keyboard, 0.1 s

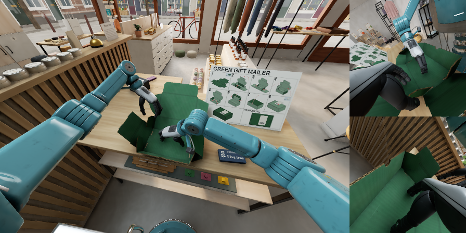R -12 488 317, 9 98 16, -94 3 34, 90, tips 15 -6 125, 21 100 125, 4 100 125. L -125 408 429, -5 98 -19, -97 0 23, 48, tips 15 -15 125, 21 -78 125, 4 -79 125. Base. Head 8 45. Camera 1327, 0 71 71, 100 0 0

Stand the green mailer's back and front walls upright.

R> x3 L> f10 s2 x8 thumb 0 -2 0 index 0 2 0 middle 0 3 0
